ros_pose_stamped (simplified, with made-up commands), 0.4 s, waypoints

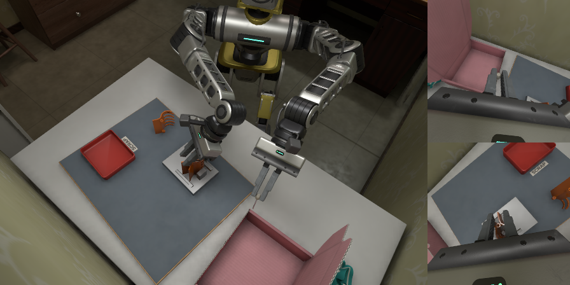R 613 -135 124, 26 -51 -82, -89 -46 1, 20. L 724 70 226, 77 -28 -57, -34 -94 0, 11. Base. Camera 1003 -12 868, -52 -6 -85, -18 98 4
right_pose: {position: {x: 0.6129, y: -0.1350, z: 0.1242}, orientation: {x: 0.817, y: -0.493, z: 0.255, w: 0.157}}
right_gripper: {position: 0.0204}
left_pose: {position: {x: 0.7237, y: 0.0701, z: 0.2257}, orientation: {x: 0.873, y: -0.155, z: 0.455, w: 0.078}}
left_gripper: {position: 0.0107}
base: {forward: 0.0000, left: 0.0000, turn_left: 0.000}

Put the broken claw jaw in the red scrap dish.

right_pose: {position: {x: 0.6191, y: -0.1486, z: 0.1031}, orientation: {x: 0.817, y: -0.493, z: 0.256, w: 0.156}}
left_pose: {position: {x: 0.7237, y: 0.0702, z: 0.2258}, orientation: {x: 0.873, y: -0.155, z: 0.455, w: 0.078}}
left_gripper: {position: 0.0000}
base: {forward: 0.0001, left: 0.0000, turn_left: 0.000}
